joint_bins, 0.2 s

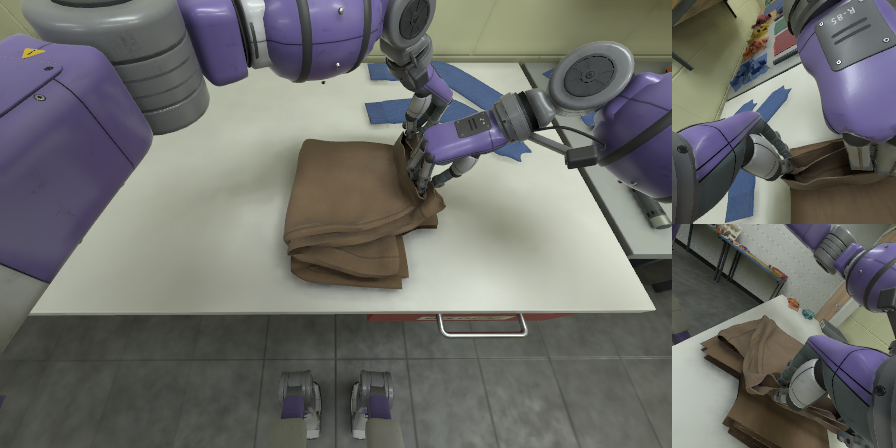R joints 79 62 -57 109 110 -64 -57, 433 -150 887, 0 17 -99, 0 99 17, 0, tips 15 36 125, 21 51 126, 3 49 127, -12 48 122. L joints 115 1 -94 63 92 -56 -9, 556 -148 887, -5 14 -99, -34 93 15, 0, tips 17 -43 124, 22 -57 126, 4 -47 125, -12 -47 122. Torso joints 391. Base. Head 0 62. Camera 163 1 1251, 47 0 -88, 0 -100 0

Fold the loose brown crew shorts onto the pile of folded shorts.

111 131 138 118 154 135 98 0 128 128 128 128 128 128 128 128 128 128 128 128 128 122 127 120 129 123 126 0 128 128 128 128 128 128 128 128 128 128 128 128 128 128 128 128 128 128
